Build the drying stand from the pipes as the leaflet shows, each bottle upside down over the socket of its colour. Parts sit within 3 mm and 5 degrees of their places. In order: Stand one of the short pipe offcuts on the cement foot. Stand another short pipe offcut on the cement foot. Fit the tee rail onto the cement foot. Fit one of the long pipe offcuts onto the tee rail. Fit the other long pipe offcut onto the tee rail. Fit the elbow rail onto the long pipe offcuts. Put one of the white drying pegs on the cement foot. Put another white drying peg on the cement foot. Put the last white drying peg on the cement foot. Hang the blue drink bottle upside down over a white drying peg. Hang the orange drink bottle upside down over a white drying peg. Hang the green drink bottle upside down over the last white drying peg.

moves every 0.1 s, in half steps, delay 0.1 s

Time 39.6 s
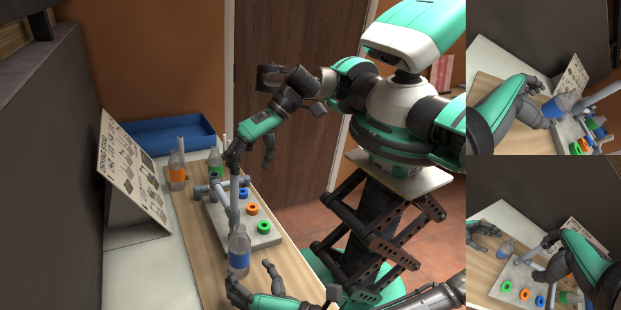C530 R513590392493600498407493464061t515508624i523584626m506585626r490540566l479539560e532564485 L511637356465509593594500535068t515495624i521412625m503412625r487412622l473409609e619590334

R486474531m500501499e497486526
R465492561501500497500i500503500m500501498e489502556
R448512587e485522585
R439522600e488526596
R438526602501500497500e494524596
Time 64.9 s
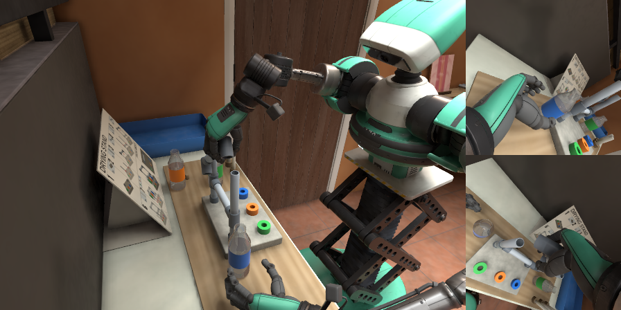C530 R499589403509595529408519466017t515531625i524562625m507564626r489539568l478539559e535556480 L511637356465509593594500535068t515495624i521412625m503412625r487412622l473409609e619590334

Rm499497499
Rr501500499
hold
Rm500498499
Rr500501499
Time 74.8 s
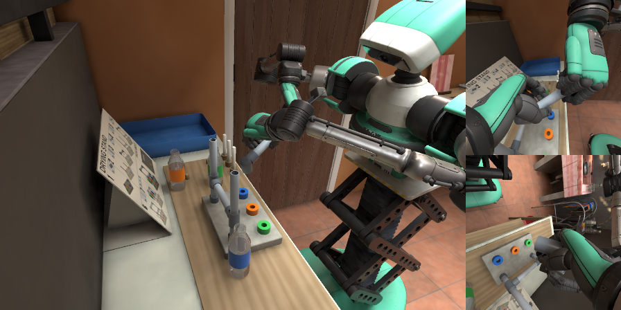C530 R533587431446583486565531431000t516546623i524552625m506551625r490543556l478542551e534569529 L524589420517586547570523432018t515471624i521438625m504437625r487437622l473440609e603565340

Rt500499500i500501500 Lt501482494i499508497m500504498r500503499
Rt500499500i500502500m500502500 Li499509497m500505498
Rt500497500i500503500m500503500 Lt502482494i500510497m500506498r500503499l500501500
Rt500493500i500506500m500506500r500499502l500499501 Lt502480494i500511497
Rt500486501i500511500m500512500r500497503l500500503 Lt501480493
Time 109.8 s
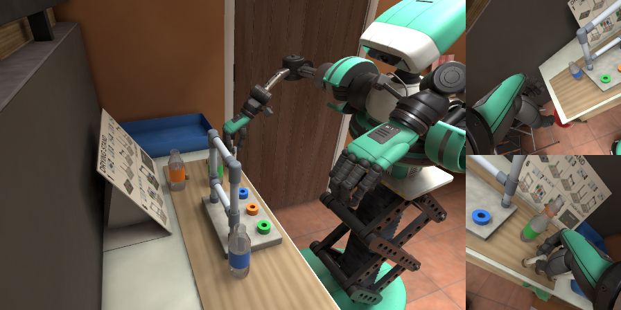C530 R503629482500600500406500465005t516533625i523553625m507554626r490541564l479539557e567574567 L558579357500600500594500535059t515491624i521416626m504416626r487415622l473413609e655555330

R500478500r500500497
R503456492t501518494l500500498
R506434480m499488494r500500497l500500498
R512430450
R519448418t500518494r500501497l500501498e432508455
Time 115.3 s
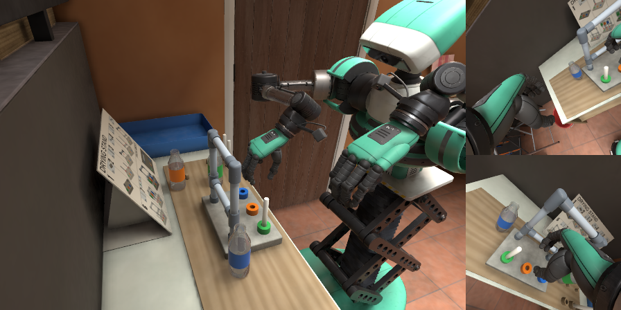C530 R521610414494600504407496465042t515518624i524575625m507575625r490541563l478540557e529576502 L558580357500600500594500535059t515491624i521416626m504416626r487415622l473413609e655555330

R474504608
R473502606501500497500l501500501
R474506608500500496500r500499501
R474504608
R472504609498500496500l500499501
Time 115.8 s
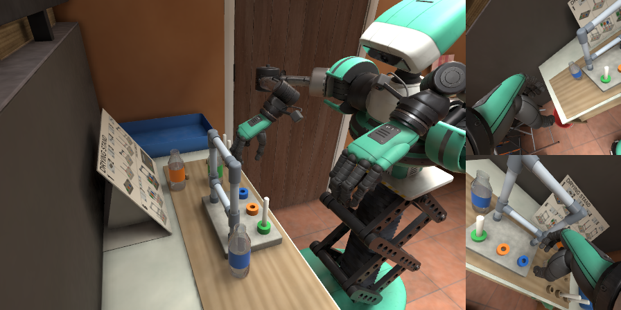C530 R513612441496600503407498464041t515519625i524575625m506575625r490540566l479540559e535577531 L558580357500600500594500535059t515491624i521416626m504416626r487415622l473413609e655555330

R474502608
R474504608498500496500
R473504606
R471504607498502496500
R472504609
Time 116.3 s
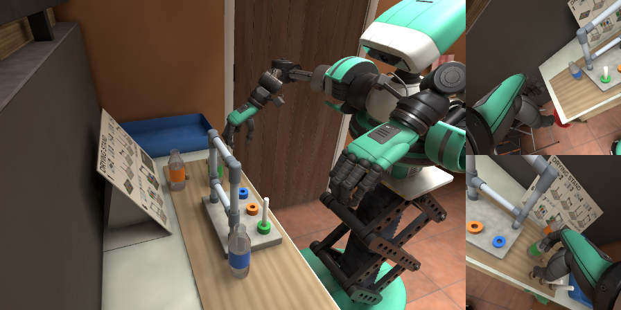C530 R507613465498600501407499464041t515519625i524575625m506575625r490540566l478539560e553576556 L558579357500600500594500535059t515491624i521416626m504416626r487415622l473413609e655555330

R472504609
R475508601499500498500
R478518590498500496500
R484526565
R490530536
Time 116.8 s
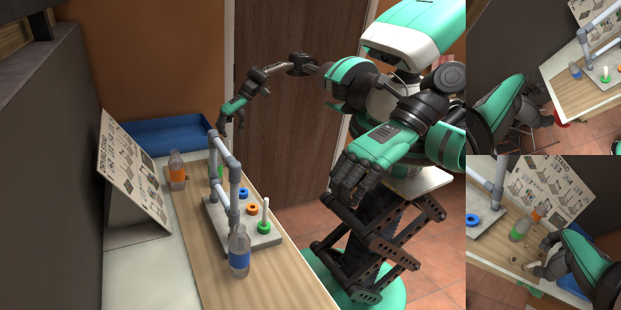C530 R500615493500600500406500465041t515519625i524575625m506575625r490540566l478539560e573571570 L558579357500600500594500535059t515491624i521416626m504416626r487415622l473413609e655555330

R496524511
hold
hold
hold
R500508500t500504500i500498500m500497500
R496518500498500501500t500506500i500496500m500495500
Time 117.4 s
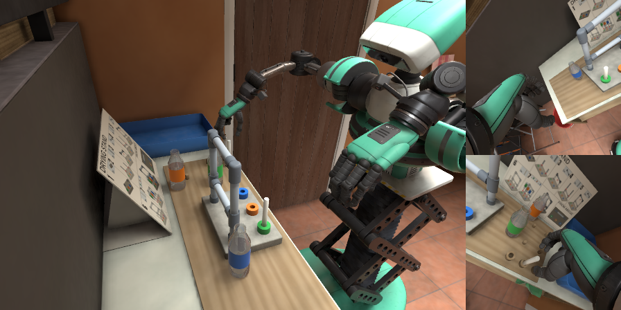C530 R499619495500600500406500465041t515519625i524575625m506575625r490540566l478539560e576570571 L558579357500600500594500535059t515491624i521416626m504416626r487415622l473413609e655555330

R496534500i500496500m500495500
R496540500t500505500i500496500m500495500
R498538501t500505500i500496500m500495500
R500528500t500505500i500496500m500495500
Rt500505500i500496500m500495500
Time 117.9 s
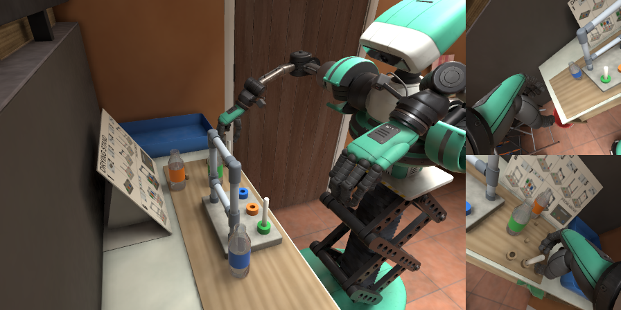C530 R498626495500600500406500465029t515525625i524570625m506568625r490540566l478539560e575571571 L558579357500600500594500535059t515491624i521416626m504416626r487415622l473413609e655555330

R500504500t500505500i500496500m500495500
Rt500505500i500496500m500495500
Rt500505500i500496500m500495500
Rt500505500i500496500m500495500
Rt500505500i500496500m500494500
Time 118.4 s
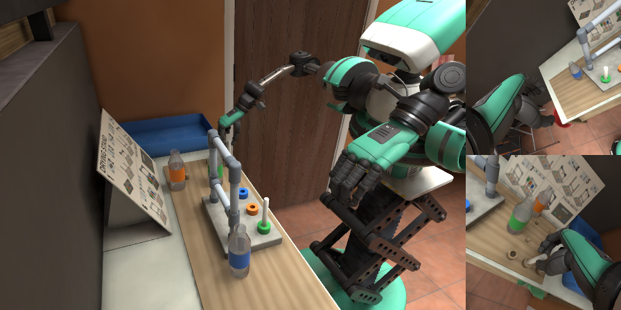C530 R498629495500600499406500465013t515534625i524563625m506560626r490540566l478539560e575571570 L558579357500600500594500535059t515491624i521416626m504416626r487415622l473413609e655555330

Rt499500499i500496500m500500499
Ri500496500m500500499
Ri500495500
R500498500i500495500
R500488500i500495500
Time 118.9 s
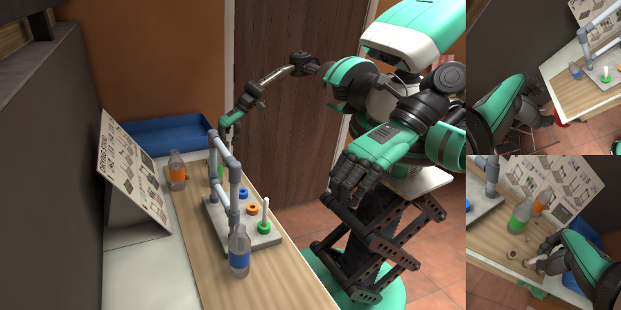C530 R498629495500600499406500465010t515534624i524558625m506559626r490540566l478539560e575571570 L558579357500600500594500535059t515491624i521416626m504416626r487415622l473413609e655555330

R502472499i500496500
R502448490t501510497i499497498m500495498r500500499l501500499
R506434475t502517494i498494496m499491496r500500497l501500497
R513444443t502518494i498494497
R522468412502500499500t502516495i498493497m499491496r500500497l501501497
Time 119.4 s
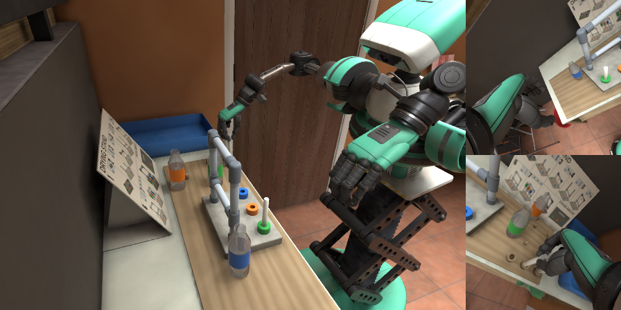C530 R498620493500600499406500465005t515536624i524553625m506558625r490540565l479539559e574571570 L558579357500600500594500535059t515491624i521416626m504416626r487415622l473413609e655555330

R525484393m500490495r500500497l501501497
R527488390t501514495e414516445
R526490390t501516494i498493497m500489495r500500497l500500498
R528490391r500501497l500500498
R528492391t501519493i498492497m499488494l500500498
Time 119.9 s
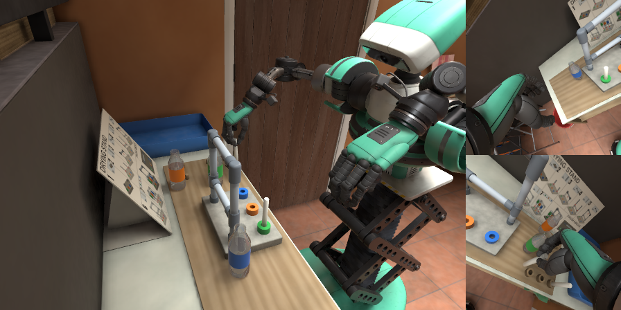C530 R505615469500600500406500465003t515537623i523552624m506558625r490540561l479540554e556575559 L558580357500600500594500535059t515491624i521416626m504416626r487415622l473413609e655555330

R526490390r500501498l500501498
R526490390t501520492i498491497m500487494r500501498e431504400
R527490390i498491496m500486493l500501499e440498396
R528490391501498502500r500501499l500501499
R527490394r500501499
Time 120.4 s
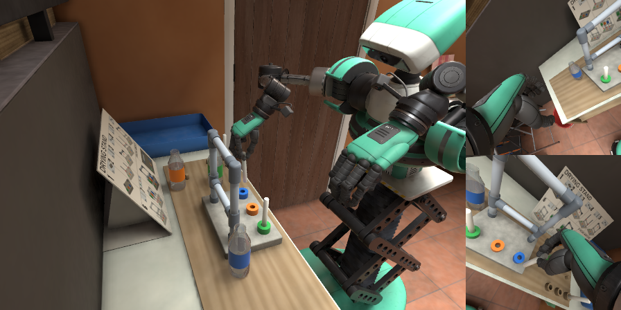C530 R512613441501600500406501465002t515538623i523551625m506559625r490541557l478541552e537577536 L558580357500600500594500535059t515491624i521416626m504416626r487415622l473413609e655555330

R526496401
R521500413
R513512443i499492497r499501499
R508520474e497502475
R503516496t501521491
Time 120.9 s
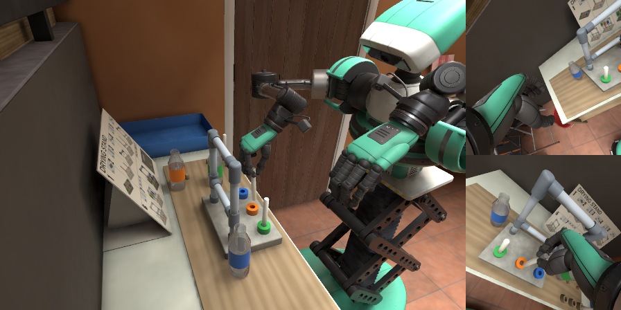C530 R518612419501600501407501464002t515538623i523551624m506558625r490542556l478542551e530578512 L558580357500600500594500535059t515491624i521416626m504416626r487415622l473413609e655555330

R501506502t500514495i499497499m500488495 L501498502
Ri499499499m500488494
Rt499513495
hold
R500500500499500503500
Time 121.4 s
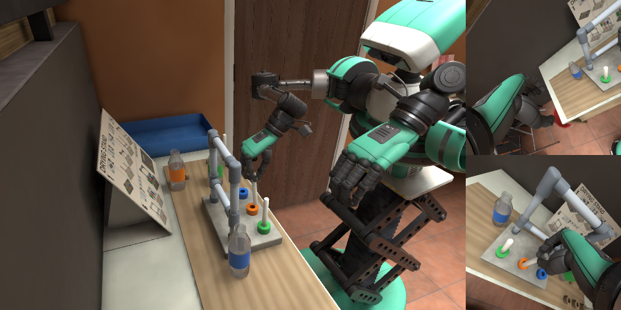C530 R518615418501600500407501464001t515538623i523550624m506559626r490543556l478542551e530578512 L558579357500600500594500535059t515491624i521416626m504416626r487415622l473413609e655555330

R502500499499500507500
R503502501499500512500
R504504500501500515500
R502508499502500513500
R502512499i499499500m500486493
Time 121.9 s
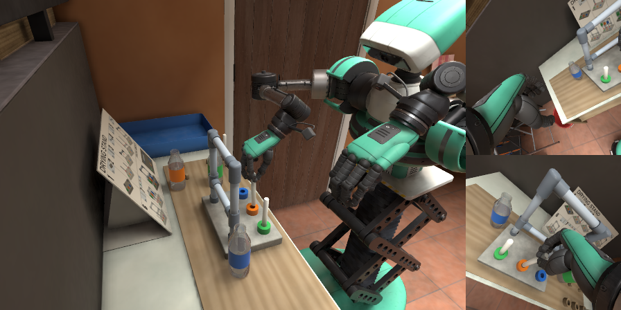C530 R518615418494600500407494464001t514538623i523550624m506559626r490543556l478542551e530578512 L558579357500600500594500535059t515491624i521416626m504416626r487415622l473413609e655555330

R500512500
R501514502
R501514502
R501518502
R500520500i500501500m498485492
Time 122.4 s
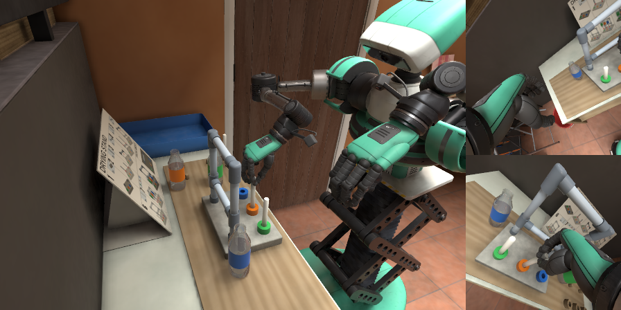C530 R518618418491600500407492465001t514538623i523549624m507560626r490543556l478542551e530580512 L558579357500600500594500535059t515491624i521416626m504416626r487415622l473413609e655555330

R500522500
R500518500
hold
Rt500514495i500499500
Rt501516494i500498500m501484492
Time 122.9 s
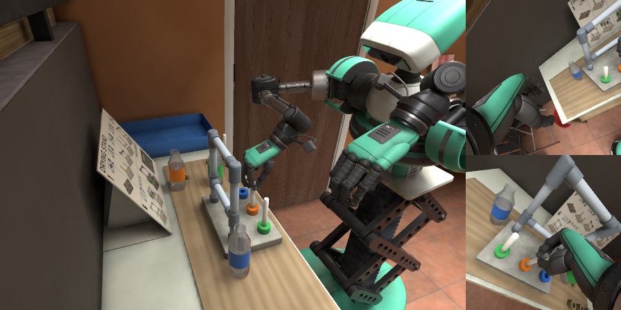C530 R518622418491600500407491464001t514538623i523550624m505559625r490543556l478542551e531582512 L558579357500600500594500535059t515491624i521416626m504416626r487415622l473413609e655555330

Rt501519492i499497499m500483491
Rt500515494i499498499m500486493
Rt500505498i500500499m499495498
R500500500t500499500i500501500m501501500
R500498500t499498500i500502500m500501500
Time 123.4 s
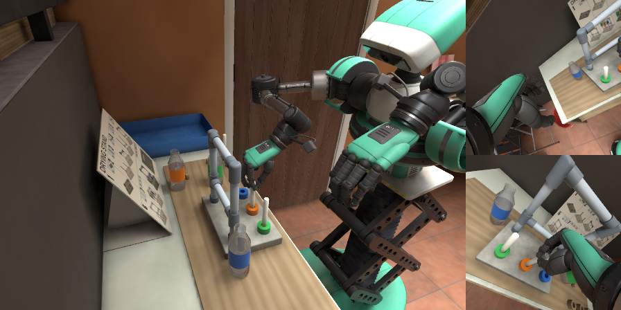C530 R518622418491600500407491465001t514539623i523550624m505560625r490543556l478542551e531582512 L558579357500600500594500535059t515491624i521416626m504416626r487415622l473413609e655555330

R500494500t499498500i500503500m500501499
R500484500t500497500i500503500m500501499
R499470503t500494501i501509501m500505500r500499501l500499501
R497446512t501488501i502519501m501512500r501497503e498472510
R493434528t501485501i501521501m501513500r500498506l501498505e500466524
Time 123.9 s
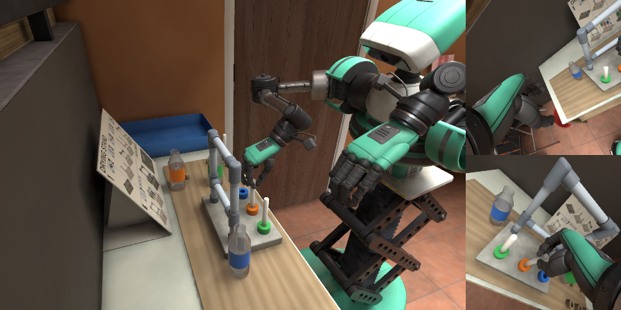C530 R518620418491600500407492465010t514534623i523554624m505563625r490542556l478541551e530581512 L558579357500600500594500535059t515491624i521416626m504416626r487415622l473413609e655555330

R484450561499500498500i500514501m501508500l501499504e509476562
R477480591500500496500r500500503e523492595
R473500610500500496500r500500502l500500502e537500615
R472502613500500496500i500501500r500500502
R472504613500500496500r500500502l500500502
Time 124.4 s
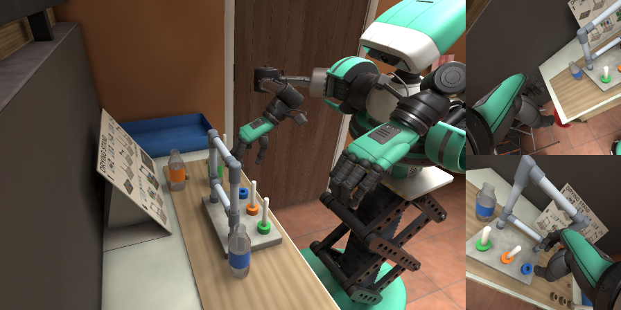C530 R513611434492600500407493464040t515520624i524574625m506575625r490540562l478540556e534576529 L558579357500600500594500535059t515491624i521416626m504416626r487415622l473413609e655555330

R472504613500500496500r500500502
R471506611500502496500r500500502l501500502
R471506611500502496500r500500502
R473504610500500496500
R472504613l500500501
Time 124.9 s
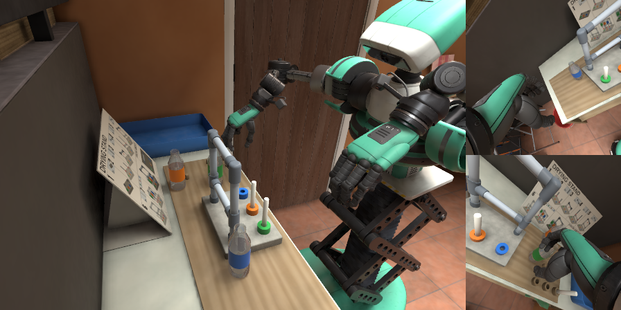C530 R506612462496600500406496465041t515519624i524575625m506575625r490540565l479539559e551575555 L558579357500600500594500535059t515491624i521416626m504416626r487415622l473413609e655555330

R472504613500500496500
R471504611
R471504611500500496500
R471506611e568490532
R475512601499500498500
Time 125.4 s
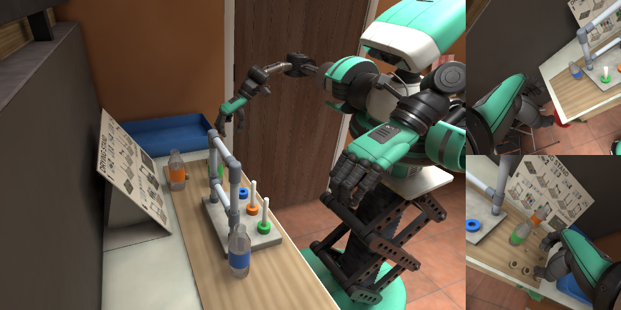C530 R499613490498600500407498464041t515519624i524575625m506575625r490540566l479539560e572571569 L558579357500600500594500535059t515491624i521416626m504416626r487415622l473413609e655555330

R479522585499502498500
R488528554
R494528525
R499518503
R500508500
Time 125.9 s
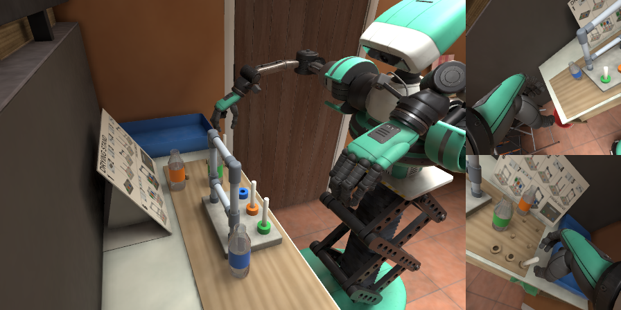C530 R494618508500600500406500465041t515519624i524575625m506575625r490540566l479539560e582570573 L558579357500600500594500535059t515491624i521416626m504416626r487415622l473413609e655555330

hold
hold
hold
R497508499t500505500i500496500m500495500
R496518500
R495534503i500496500m500495500
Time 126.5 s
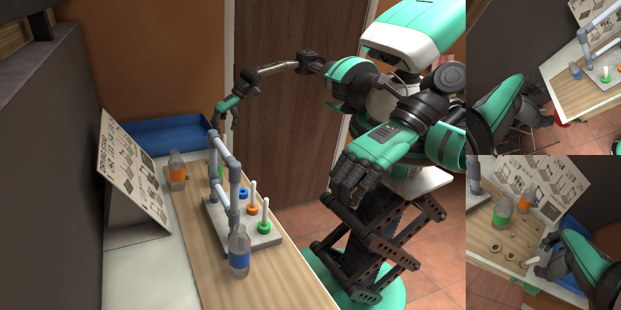C530 R494620508500600500406500465039t515520624i524574625m506574625r490540566l479539560e582570573 L558579357500600500594500535059t515491624i521416626m504416626r487415622l473413609e655555330

R496542502500498500500t500504500i500496500m500495500
R498540501i500496500m500495500
R500528500t500503500i500496500m500495500
R500514500t500504500i500496500m500495500
Ri500496500m500495500
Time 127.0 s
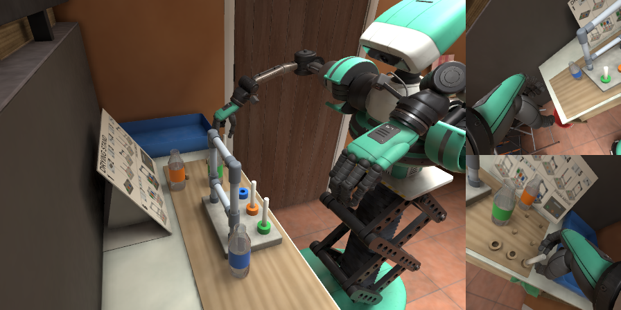C530 R493628508500600500407500464025t515526624i524567625m506566625r490540566l479539560e581570573 L558579357500600500594500535059t515491624i521416626m504416626r487415622l473413609e655555330

Rt500504500i500496500m500495500
Rt500504500i500496500m500495500
Rt500504500i500495500m500495500
Rt500504500i500495500m500495500
Rt500504500i500495500m500495500
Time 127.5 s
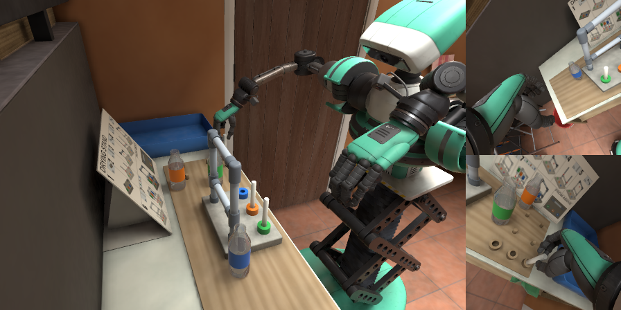C530 R493629508500600500407500464013t515532624i524561625m506558626r490540566l479539560e580570572 L558579357500600500594500535059t515491624i521416626m504416626r487415622l473413609e655555330

Rt500499500i500495500m500499500
Rt500499500i500495500
R500498500i500495500
R500488500t500505499i499499500m500497499
R501472497t501512497i498497498m500494497r500500498l500500498
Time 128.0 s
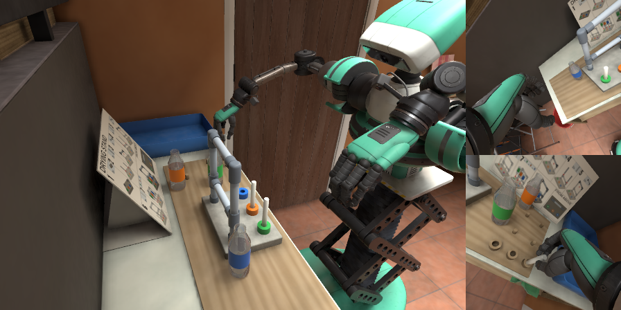C530 R493629508500600500407500464009t515531625i524554626m506556626r490540566l479539560e580570572 L558579357500600500594500535059t515491624i521416626m504416626r487415622l473413609e655555330

R503446488t501516495i498496497m500492496r500500497
R508430470t501514496i499495498l501500497
R516442435i499494498r500500497
R521468404r500500497l501501498
R526486386502500499500t500514495m499492496l501501498
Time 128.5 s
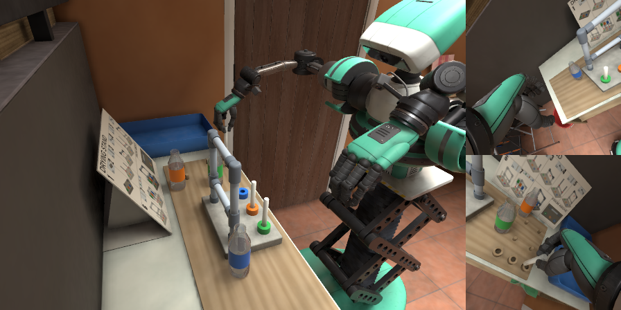C530 R494618504500600500407499464005t516534624i523554625m507555625r490540563l479539557e578570572 L558579357500600500594500535059t515491624i521416626m504416626r487415622l473413609e655555330

R527490383t501516495i498493497m499491496r500500497l500500498
R527488385t501518494i498492497m499490495l500500498
R527488385r500501497l500500498e416512445
R526488386l500501498e415508432 Le497504499
R526488386r500501498l500501498e416506420
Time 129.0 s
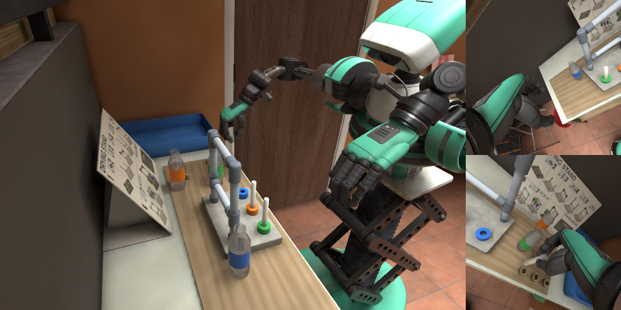C530 R501614477500600500406500465005t516535624i523553625m506555625r490540559l479540554e559575561 L558579357500600500594500535059t515491624i521416626m504416626r487415622l473413609e655555330

R526490386e419508412
R526488386
R525492395r500501499l500501499
R524496407
R515510438
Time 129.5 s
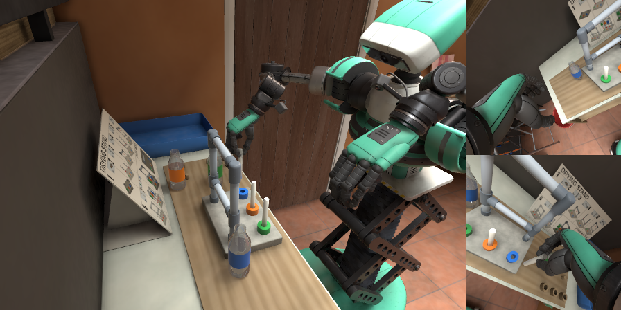C530 R508612448501600500406501465005t516535624i523553625m506555625r490541557l478541552e539576540 L558580357500600500594500535059t515491624i521416626m504416626r487415622l473413609e655556330

R508522470t500518494r499502499
R502518495
hold
R501500502
R500500500501500502500
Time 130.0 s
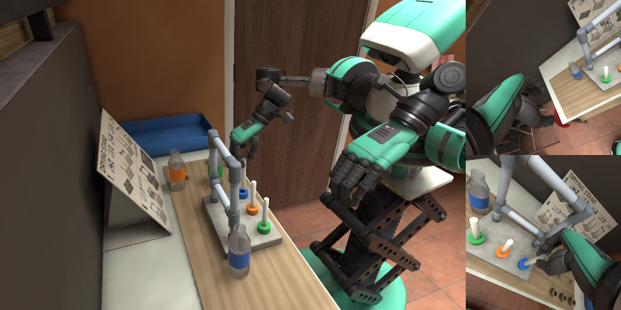C530 R510614437501600500406501465005t515535624i523553625m506556625r490543556l478542551e536578532 L558579357500600500594500535059t515491624i521416626m504416626r487415622l473413609e655556330

hold
hold
R496504502
R495508503
R496512502
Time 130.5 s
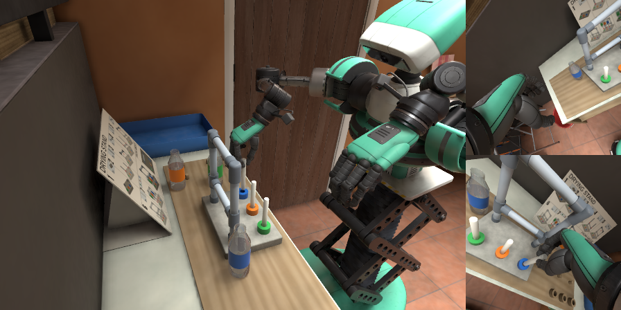C530 R510615437500600500406500465005t515535624i523553625m506556625r490543555l478542551e535578532 L558579357500600500594500535059t515491624i521416626m504416626r487415622l473413609e655556330

R498512501
R500512500
R500512500
R500516500
R500520500
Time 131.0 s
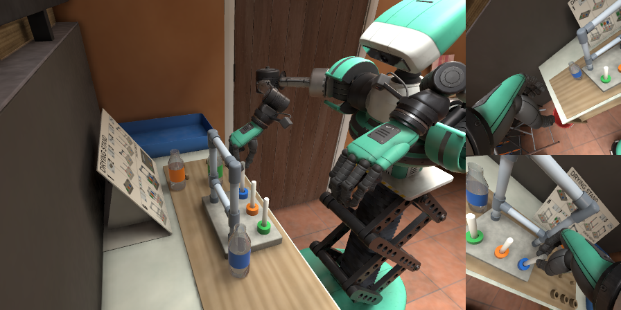C530 R509618437500600500406500465005t515535624i523553625m506556625r490543555l478542551e536579532 L558579357500600500594500535059t515491624i521416626m504416626r487415622l473413609e655556330

R500522500e501502502
R503520501
R501514502
hold
hold
